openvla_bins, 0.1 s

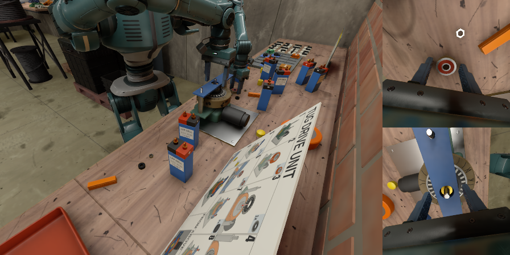R 94 -183 680, -1 77 64, -80 -39 45, 64. L 233 -203 932, -1 77 64, 41 58 -70, 54. Base. Camera 1315, 1 -77 -64

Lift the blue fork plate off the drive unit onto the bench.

128 129 129 128 128 128 57 128 125 126 128 128 128 126 128 128 128
